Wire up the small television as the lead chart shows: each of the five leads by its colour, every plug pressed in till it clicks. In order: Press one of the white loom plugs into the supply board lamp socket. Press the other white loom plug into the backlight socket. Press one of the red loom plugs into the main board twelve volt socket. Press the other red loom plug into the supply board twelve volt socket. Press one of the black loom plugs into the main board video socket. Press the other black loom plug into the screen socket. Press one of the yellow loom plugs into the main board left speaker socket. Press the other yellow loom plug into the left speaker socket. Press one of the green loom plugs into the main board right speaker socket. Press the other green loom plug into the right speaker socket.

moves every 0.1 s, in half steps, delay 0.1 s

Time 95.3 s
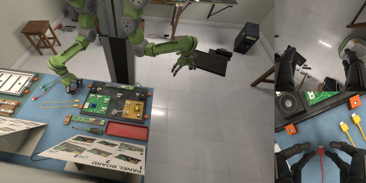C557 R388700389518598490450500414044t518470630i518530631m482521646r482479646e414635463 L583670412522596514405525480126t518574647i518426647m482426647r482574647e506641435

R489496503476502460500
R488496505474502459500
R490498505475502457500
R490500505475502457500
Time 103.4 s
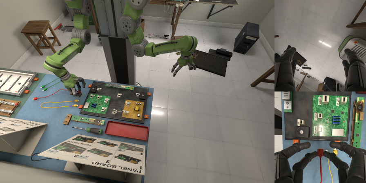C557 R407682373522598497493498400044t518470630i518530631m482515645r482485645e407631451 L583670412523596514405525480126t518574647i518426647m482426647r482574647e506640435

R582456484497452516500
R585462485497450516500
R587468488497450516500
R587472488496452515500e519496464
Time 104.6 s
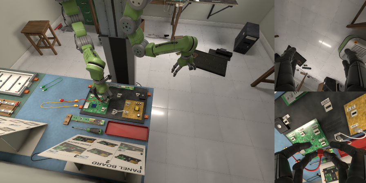C557 R446675356493599489582499443044t518470630i518530631m482515645r482485645e417631430 L583670412522596514405525480126t518574647i518426647m482426647r482574647e506641434

R493546481484454506500
R492540493484460504500
R491532502487468502500
R491524504489478501500
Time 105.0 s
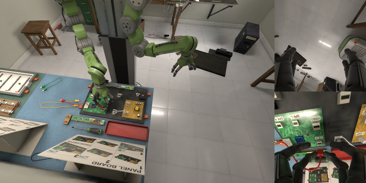C557 R446685351494597475597500476044t518470630i518530631m482515645r482485645e416637433 L583670412522596514405525480126t518574647i518426647m482426647r482574647e506641434

R493514502494488500500
R495506503496494499500
hold
hold
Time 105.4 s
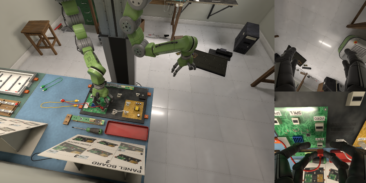C557 R445688351497596471599499485044t518470630i518530631m482515645r482485645e413639437 L583670412522596514405525480126t518574647i518426647m482426647r482574647e506641434

R499500502
hold
R499502502
R498504501498502501500
R498508501497504503500
R499512502495504503500
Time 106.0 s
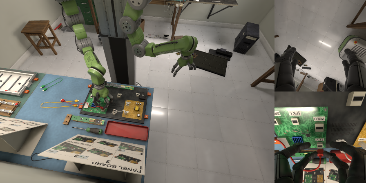C557 R445688351496596471599499484044t518470630i518530631m482515645r482485645e413639438 L583670412522596514405525480126t518574647i518426647m482426647r482574647e506641434

R499512502
R499510504
R499510504
R497510503
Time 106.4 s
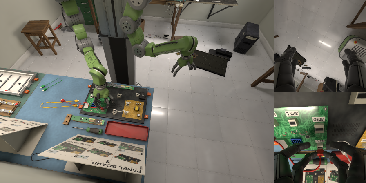C557 R445691351494595469598500483044t518470630i518530631m482515645r482485645e413640438 L583670412522596514405525480126t518574647i518426647m482426647r482574647e506641434

R497510503
R498510501
R498510501
hold
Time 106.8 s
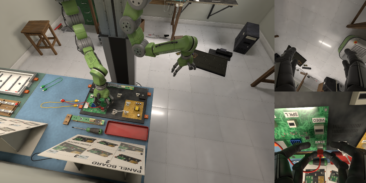C557 R445692351495595468598500483044t518470630i518530631m482514644r482485645e413640439 L583670412522596514405525480126t518574647i518426647m482426647r482574647e506641434

hold
R496512499502500501500
R497514497
R496516501
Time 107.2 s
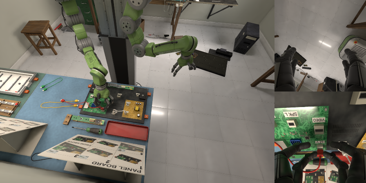C557 R445692351494595468598500483044t518470630i518530631m482514644r482485645e413640439 L583670412522596514405525480126t518574647i518426647m482426647r482574647e506641434

R497514503
R498514506
R498514506
R497514503
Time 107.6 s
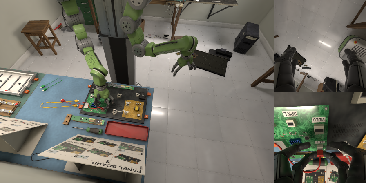C557 R445692350494594468598500483044t518470630i518530631m482514644r482485645e413640439 L583670412522596514405525480126t518574647i518426647m482426647r482574647e506641434

R496514501
hold
hold
hold
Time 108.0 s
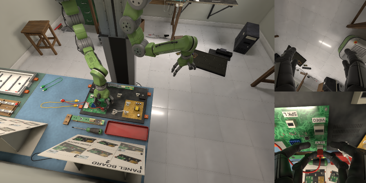C557 R445692351494594467598500483044t518470630i518530631m482514644r482485645e413640439 L583670412522596514405525480126t518574647i518426647m482426647r482574647e506641434

R496516499
R497516497
R496516501
R497514503
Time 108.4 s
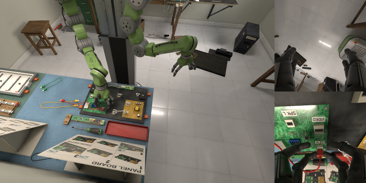C557 R445693350494594468598500483044t518470630i518530631m482514644r482485645e413640439 L583670412522596514405525480126t518574647i518426647m482426647r482574647e506641434

R498512506
hold
hold
R496512499
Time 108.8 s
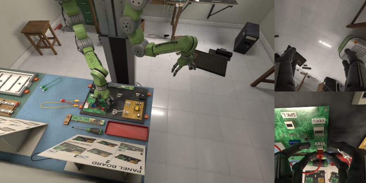C557 R445693351494594468598500483044t518470630i518530631m482514644r482485645e413640439 L583670412522596514405525480126t518574647i518426647m482426647r482574647e506641434

hold
hold
Rm500503499r500498499
Rm500510499r500490499
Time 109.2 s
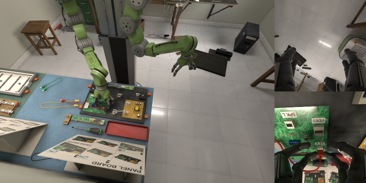C557 R445694351494594468598500483044t518470630i518530631m482514644r482485644e413640439 L583670412522596514405525480126t518574647i518426647m482426647r482574647e506641434

Rm500509498
Rm500510499r500489500
Rm500504502r500498502
Rm500499503r500503502
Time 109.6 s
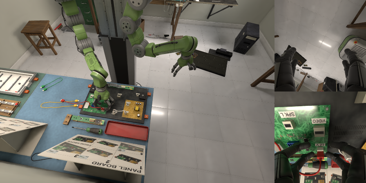C557 R445695350494595469598500483044t518470630i518530631m482524642r482474644e413640439 L583670412522596514405525480126t518574647i518426647m482426647r482574647e507641434

Rm500496503r500505502
Rm500496502
Rr500502501
Rm500499501
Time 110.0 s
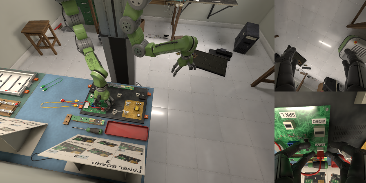C557 R445695351494595469598500483044t518470630i518530631m482522646r482478646e413640439 L583670412522596514405525480126t518574647i518426647m482426647r482574647e506641434

hold
hold
R499494504
R500488508502500501500
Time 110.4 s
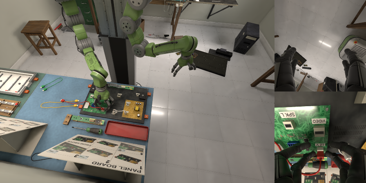C557 R445695350494595469598500483044t518470631i518530631m482521647r482479647e413640439 L583670412522596514405525480126t518574647i518426647m482426647r482574647e506641434

R500478513504498499500
R500468515507496498500
R499452518511490499500
R500440523515484498500
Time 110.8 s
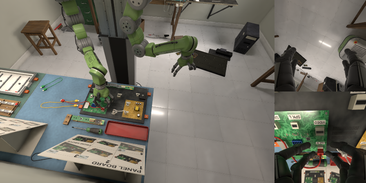C557 R445690353496596472599500485044t518470630i518530631m482521647r482479647e413640439 L583670412522596514405525480126t518574647i518426647m482426647r482574647e506641434

R497430524521478498500
R493428523525474499500
R480434519529470502500e509470463
R466446517530468503500
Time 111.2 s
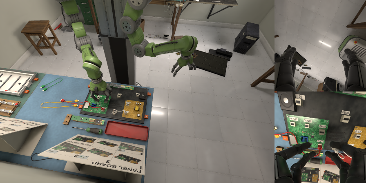C557 R444675358500599486600500502044t518470630i518530631m482521647r482479647e414635435 L583670412522596514405525480126t518574647i518426647m482426647r482574647e506641434

R447460510530466505500
R433476510529466506500
R419490508529466506500
R411500505529466508500
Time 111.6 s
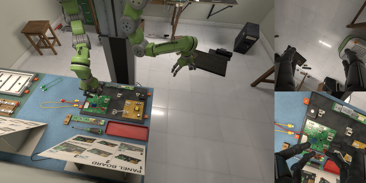C557 R435668361498600504597501523044t518470630i518530631m482521647r482479647e414628429 L583670412522596514405525480126t518574647i518426647m482426647r482574647e506641435

R407504504528466512500
R407504506527466514500
R408504507527466516500
R411506505524466517500e493466475
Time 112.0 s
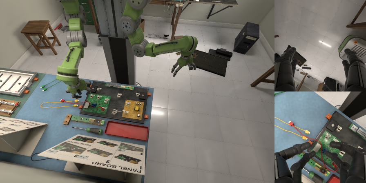C557 R416669362488597523588500547044t518470630i518530631m482521647r482479647e411618423 L583670412523596514405525480126t518574647i518426647m482426647r482574647e506641435

R413508504522466519500e493482479
R419514506522466519500e495502482
R428520504521466521500e500514487
R437524502518466524500e503522490
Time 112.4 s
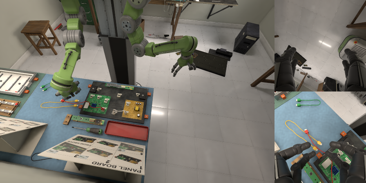C557 R395671363467588536572499569044t518470630i518530631m482521647r482479647e409614419 L583670412522596514405525480126t518574647i518426647m482426647r482574647e506640435

R449534502516466525500
R460540503517464526500e510534501
R468544501520466533500
R473544500520466539500
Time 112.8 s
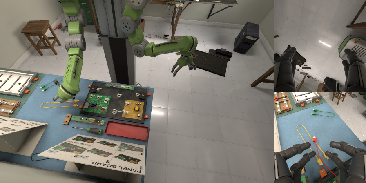C557 R384678364444575536553499585044t518470630i518530631m482521647r482479647e410620417 L583670412523596514405525480126t518574647i518426647m482426647r482574647e506641435

R479540500517470542500
R485532500515476542500
R492524500512484537500
R496516499510488530500
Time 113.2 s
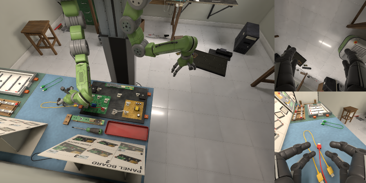C557 R379685363419549533537499593044t518470630i518530631m482521647r482479647e414626414 L583670412523596514405525480126t518574647i518426647m482426647r482574647e506641435

R498508501505492518500
R499502502
hold
hold
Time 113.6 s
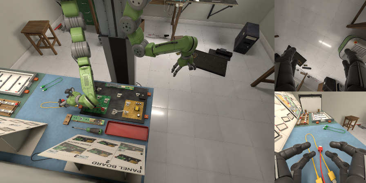C557 R379686363413538531533500594044t518470630i518530631m482521647r482479647e417627411 L583670412522596514405525480126t518574647i518426647m482426647r482574647e506641435

R493504504499500498500
R486512504
R476522510499500496500
R467530513498500493500
